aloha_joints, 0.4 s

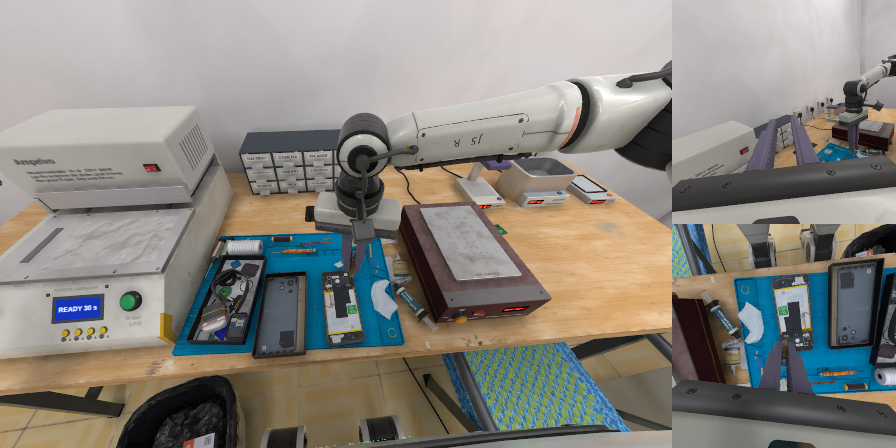R joints 106 24 -105 106 -79 78 -86, 407 -63 93, 0 0 -100, 25 97 0, 9. L joints 58 129 -71 126 29 47 -114, 377 345 355, 73 -68 1, -68 -73 0, 24. Torso joints 261. Base. Head -5 46. Camera 150 -7 481, 70 -6 -72, -9 -100 0
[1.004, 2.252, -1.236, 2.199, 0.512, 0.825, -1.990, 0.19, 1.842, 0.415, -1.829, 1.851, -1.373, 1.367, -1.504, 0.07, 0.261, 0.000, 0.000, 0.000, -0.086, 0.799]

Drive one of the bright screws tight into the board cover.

[1.003, 2.254, -1.231, 2.199, 0.512, 0.825, -1.985, 0.19, 1.895, 0.400, -1.891, 1.851, -1.331, 1.318, -0.545, 0.00, 0.259, 0.000, 0.000, 0.000, -0.086, 0.798]
